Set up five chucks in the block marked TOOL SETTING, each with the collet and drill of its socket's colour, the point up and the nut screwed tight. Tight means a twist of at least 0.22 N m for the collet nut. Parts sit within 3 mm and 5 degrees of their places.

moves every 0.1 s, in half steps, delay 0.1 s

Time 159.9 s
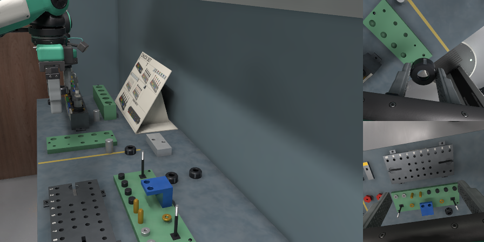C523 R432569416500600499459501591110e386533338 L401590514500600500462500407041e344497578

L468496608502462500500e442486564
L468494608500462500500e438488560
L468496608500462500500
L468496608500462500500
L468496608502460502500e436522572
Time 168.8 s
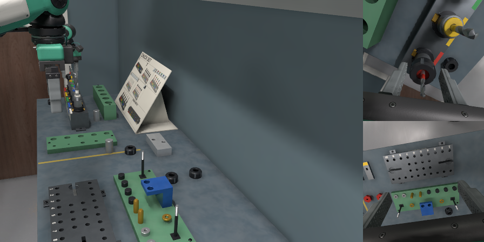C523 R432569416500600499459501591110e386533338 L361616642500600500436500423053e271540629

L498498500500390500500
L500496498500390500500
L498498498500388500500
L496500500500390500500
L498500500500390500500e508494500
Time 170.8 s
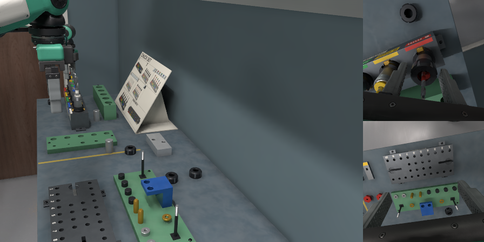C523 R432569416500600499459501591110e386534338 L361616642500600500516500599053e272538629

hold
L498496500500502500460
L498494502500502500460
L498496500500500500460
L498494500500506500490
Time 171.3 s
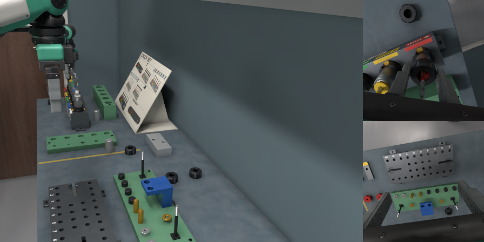C523 R432569416500600499459501591110e386534338 L361616642500600500516500599041e272538629

L498494498502544500490e510494500
L500494498502588500490
L500494498500608498500
L498496498500610498500e506502500
L498494498500610498500
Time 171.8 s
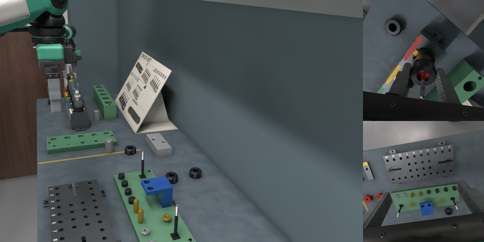C523 R432569416500600499459501591110e386533338 L361616643500600500578501563041e272537629

L498494498500612498500
L498496498500612498500e504500500
L498496498500612498500
L498496498500610498500
L498496498500612500500
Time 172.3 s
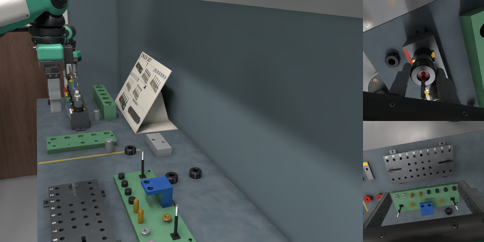C523 R432569416500600499459501591110e386534338 L361616643500600500594500467041e272538629

L498496498500612500500e506500500
L498496498500612498500
L498496498500612498500
L498496498500612498500e504500500
L498496498500612500500
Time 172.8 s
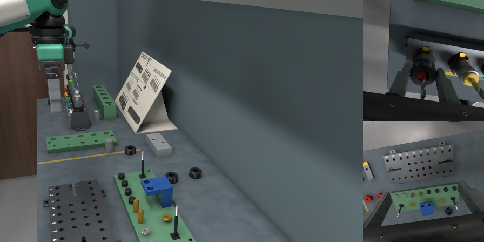C523 R432569416500600499459501591110e386533338 L362616643500600500530500405041e272539629

L496496498500612500500
L496496498500612500500
L496496498500612500500e506500500
L496496498500612500500
L496496500498612500500
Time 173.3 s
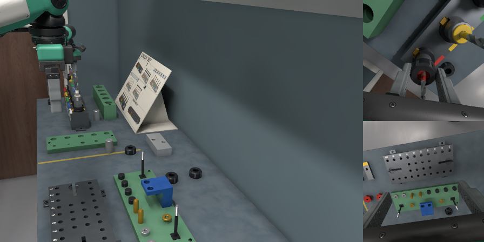C523 R432569416500600499459501591110e386534338 L362616642500600501434501425041e271540629

L498496500498610500500e508498500
L498496500500612500500
L498496500502614500500
L498496500502612500500
L498496500502612500500e508500500
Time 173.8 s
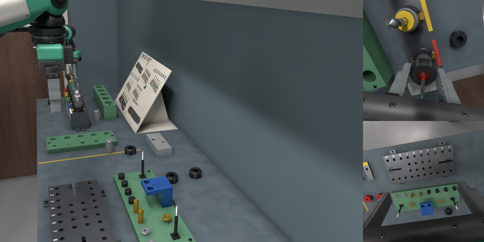C523 R432569416500600499459501591110e386533338 L362616642500600500404500527041e271541629

L498496500500612500500
L498496500500612500500
L498496500502604500500e506500500
L498496500502566500500
hold
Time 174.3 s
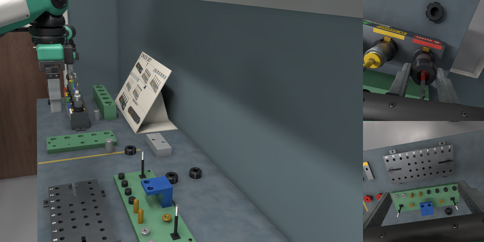C523 R432569416500600499459501591110e386534338 L361616642500600500458500591041e271541629

hold
hold
L498494498500500500512
hold
hold
hold
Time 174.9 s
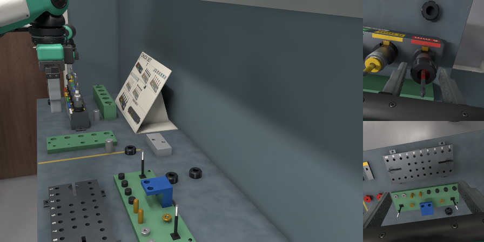C523 R432568416500600499459501591110e386534338 L362615642500600500462500593053e271541629

L498500498500476500500
L498500498500432500500
L498500498500400500500e508496500
L498498498500388500500
L498496498500390500500
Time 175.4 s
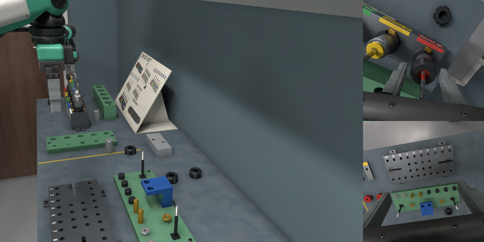C523 R432569416500600499459501591110e386533338 L361616642500600500427500569053e271541629

L498498500500390500500e508498500
L498498500500388500500
L498498498500388500500
L496498498500390500500e508496500
L498498500500390500500
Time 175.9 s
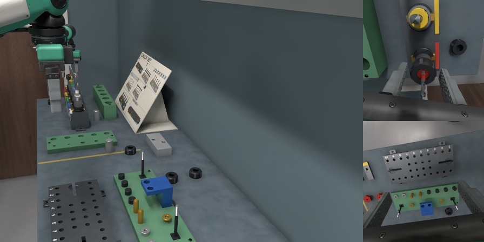C523 R432569416500600499459501591110e386533338 L362616642500600500404500474053e271540629

L498498500500388500500
L498498498500390500500e508498500
L498498498500388500500
L498498498500388500500
L498498500500388500500e510496500
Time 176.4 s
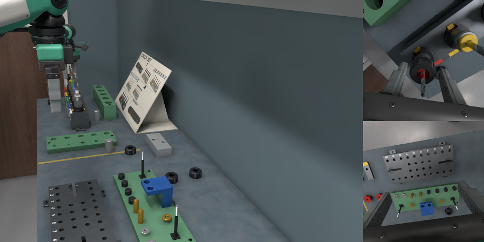C523 R432569416500600499459501591110e386533338 L361616642500600500472500404053e271539629

L498498500500388500500
L498498498500390500500
L498498498500390500500e508496500
L498498498500388500500
L500498500500388500500
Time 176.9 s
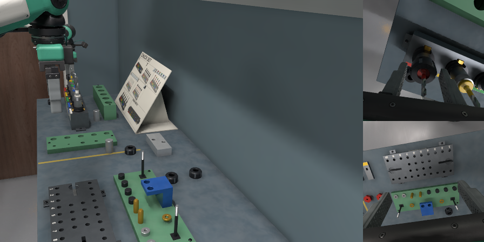C523 R432569416500600499459501591110e386533338 L361616642500600500567500426053e271539629

L498498500500390500500e506492498
L498496498500390500500
L498496498500388500500
L498498498500388500500
L498500500498388500500
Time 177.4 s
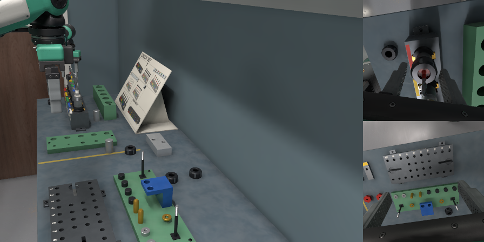C523 R432568416500600499459501591110e386534338 L361616642500600500596500529053e272538629

L498500500498388502500e512494500
L498498498500390502500
L498496498500388500500
L496498498500412500500
L498498500500456500500e508492498
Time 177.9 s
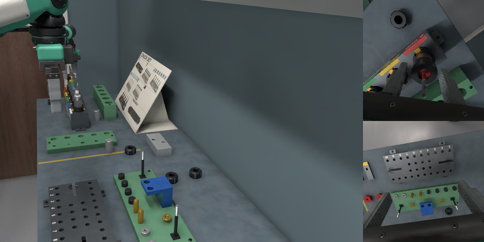C523 R432569416500600499459501591110e386533338 L362616642500600500535500594053e272537629

hold
hold
L498498498
L496498498500500500460
L498498498500500500460
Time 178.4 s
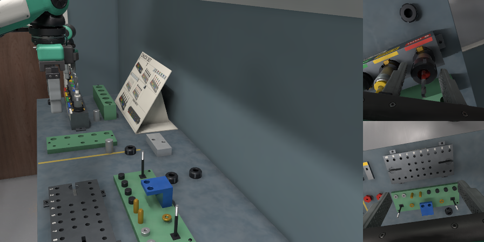C523 R432569416500600499459501591110e386534338 L362616642500600500516500599053e272536629

L498498500500500500460
L498498498500500500490
L498498498500524500490
L498498498500568500490
L498498498500600498500
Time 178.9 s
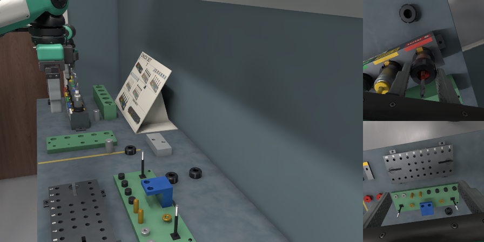C523 R432569416500600499459501591110e386534338 L361616642500600500522500598041e272537629

L498498498500610498500e502500500
L498498498500612498500
L498498498502612500500
L498500498502612500500
L498500498500612498500e502498500
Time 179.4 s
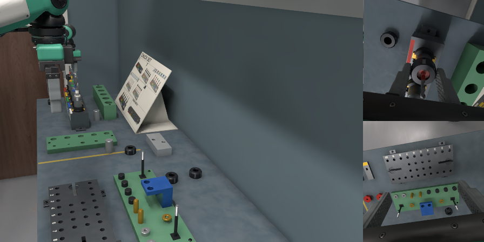C523 R432569416500600499459501591110e386534338 L361616642500600500593500537041e272538629

L498500498500612498500
L498500498500612498500
L498500498500612500500
L498500498500610500500
L498500498500612498500e504500500
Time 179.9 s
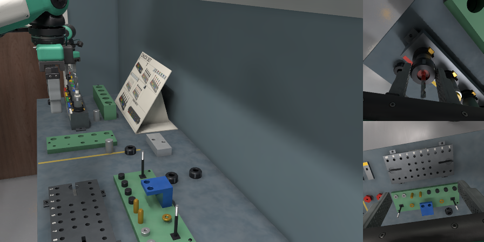C523 R432569416500600499459501591110e386534338 L362616642499600500580501440041e272539629

L498500498498612498500
L496500498498612500500
L496500498500612500500
L496500498498612498500e502500500
L496498498498612500500
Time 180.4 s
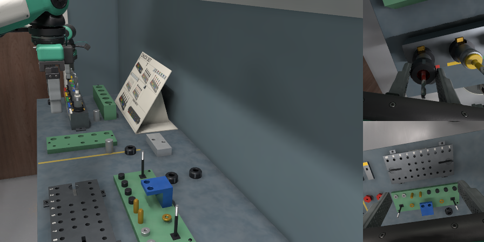C523 R432569416500600499459501591110e386534338 L362616642500600501480501402041e271539629

L496498498500612500500
L496498498500612500500
L496498500500612500500e506498500
L496498500500612500500
L498498500500610500500
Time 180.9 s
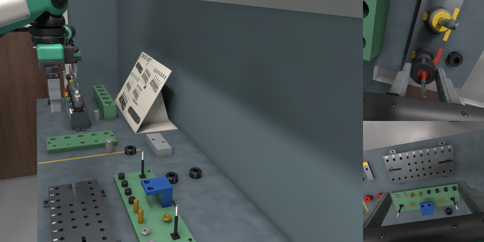C523 R432568416500600499459501591110e386534338 L362616642500600500406500467041e271540629

L498500500500612500500
L498498500500612500500e506500500
L498498500500612500500
L498498500500612500500
L498498500500610498500e504500500
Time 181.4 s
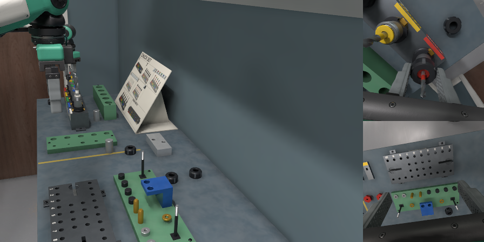C523 R432569416500600499459501591110e386533338 L361616642499600500423500564041e271541629

L498498498500586498500
L498498498500544498500
L498498498500512500500
hold
hold
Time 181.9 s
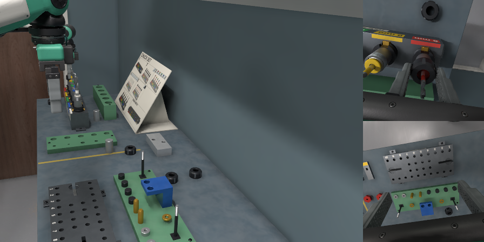C523 R432569416500600499459501591110e386534338 L361616642500600500463500593041e271541629

L498498498500500500512
hold
hold
hold
L500498500500486498500
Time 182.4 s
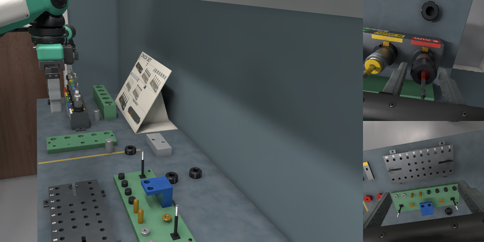C523 R432569416500600499459501591110e386534338 L361616642499600500463500593053e271541629

L500498500500448500500
L498498500500414500500e508498500
L498500498500400500500
L498498498500396500500
L496498498500396500500e508496500
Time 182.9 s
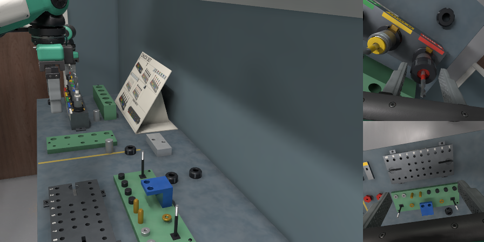C523 R432569416500600499459501591110e386534338 L362616642500600500421500561053e271541629

L498498500500398500500
L498498498500396500500
L498498498500394500500e508498500
L498498498500396500500
L498498500500396500500
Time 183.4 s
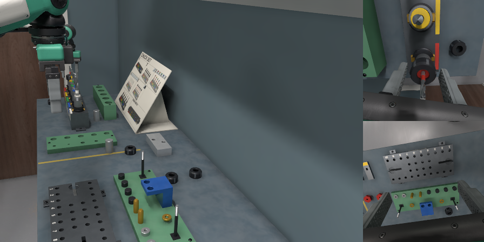C523 R432569416500600499459501591110e386533338 L361616642499600500404499471053e272540629

L498498500500396500500e506498500
L498498500500396500500
L498498498500396500500e508494500
L498498498500396500500
L500496498500396500500
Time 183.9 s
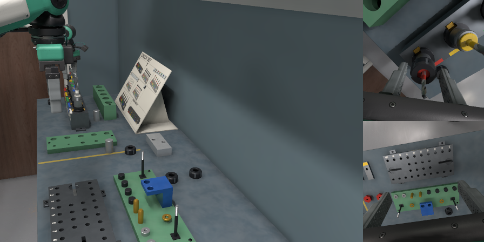C523 R432569416500600499459501591110e386533338 L361616642499600500469500405053e272539629

L498498498500396500500e508498500
L498498500500396500500
L498498500502398500500
L498500498500396500500e504492498
L498498498500408500500
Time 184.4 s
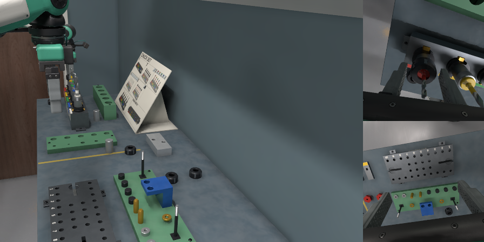C523 R432569416500600499459501591110e386533338 L362616642500600500559500419053e272539629

L498496500500446500500
hold
hold
hold
L498498498500500500460
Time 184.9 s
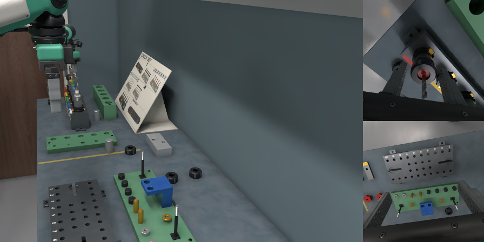C523 R432568416500600499459501591110e386534338 L361616642500600500588500452053e272538629

L498498498500500500460
L498498498500500500460
L498498498500500500490
L498498498500512500490
L498498498500548500490
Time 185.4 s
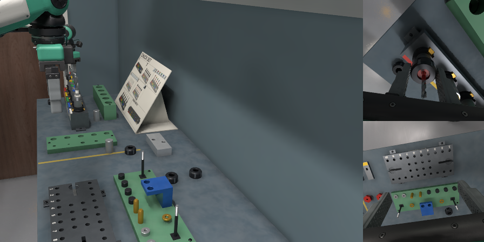C523 R432569416500600499459501591110e386534338 L361616642500600500586500449041e272538629

L498498498500582500500
L498498498500598500500
L498498498500600498500e504498500
L498498498500598498500
L498498498500600500500
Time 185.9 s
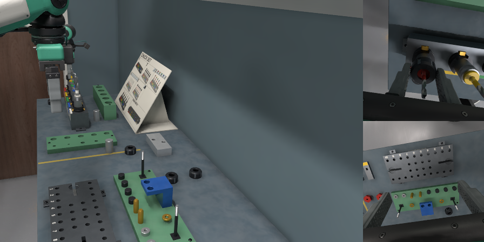C523 R432568416500600499459501591110e386534338 L361616642500600500520500402041e272539629

L498498498500600500500
L498498498500600500500
L498498498500598500500e506498500
L498498498500600498500
L498498498500600498500
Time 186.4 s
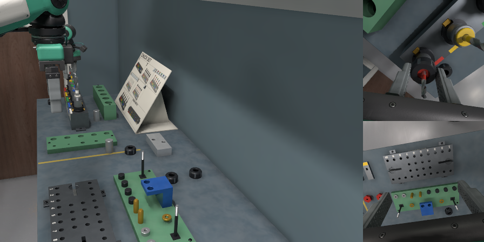C523 R432568416500600499459501591110e386533338 L361616642500600500435500424041e271539629

L498498498500600500500
L498498498500598500500e508498500
L498498498500600500500
L498498498500600500500
L498498498500592500500
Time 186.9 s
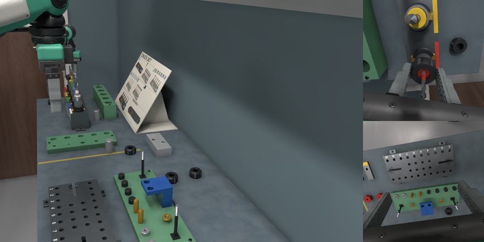C523 R432569416500600499459501591110e386533338 L362616642499600500400499505041e272540629

L498498498500566498500
L498498498500542498500
L498498498500532500500e508496500
L498498498498532500500
L498498498498532500500
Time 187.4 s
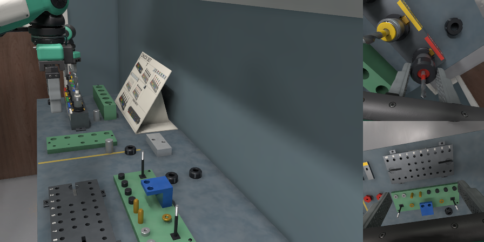C523 R432568416500600499459501591110e386533338 L361616642500600500412500547041e271540629

L498498498500530500500
L498498498500522500500
L498498498500516498500
L498498500500512498500
L498498500500510500500
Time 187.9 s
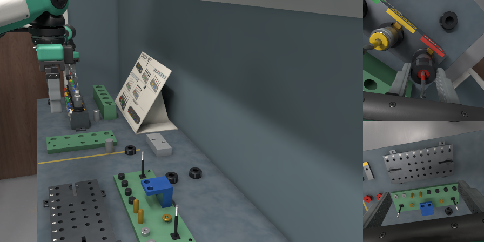C523 R432569416500600499459501591110e386533338 L361616642500600500422500562041e271541629

L498498498500510500500
L498498498500514500500
L498498498500520500500
L498498500500526500500
L500498500500532500500
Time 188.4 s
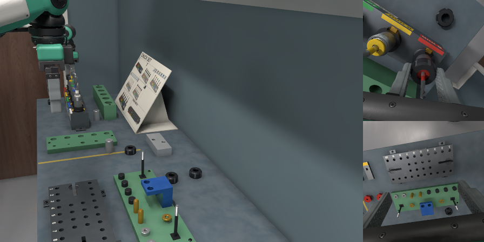C523 R432569416500600499459501591110e386533338 L361616642499600500432500573040e271541629

L500498500500532498500
L498498500500498500500
hold
hold
hold
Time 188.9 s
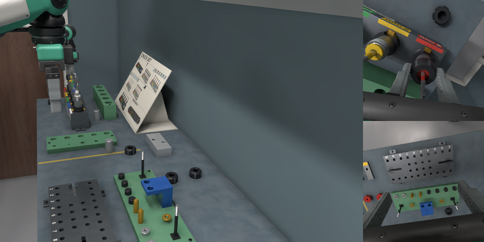C523 R432569416500600499459501591110e386533338 L361616642499600500436500577040e271541629

hold
L498498498500508500500
L498498498500520500500
L498498498500528500500
L498498498500530500500
L498498498500532500500
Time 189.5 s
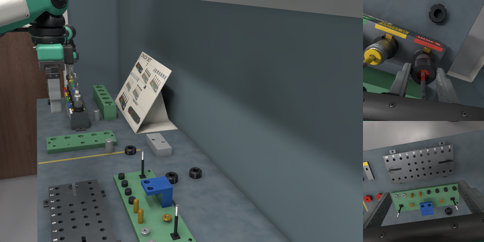C523 R432569416500600499459501591110e386533338 L361616642499600500447500585041e271542629

L498498500500532498500
L498498500500524498500
L498498498500516500500
L498498498500512500500
L498498498500512500500
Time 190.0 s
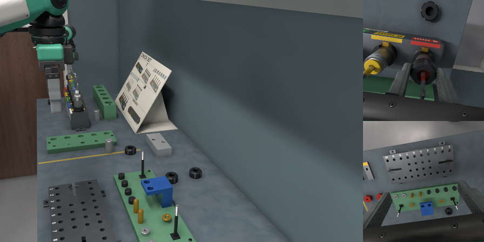C523 R432569416500600499459501591110e386533338 L361616642499600500464500593042e271542629

L498498498500512500500
L500498498500512500500
hold
hold
L498498498500502500512
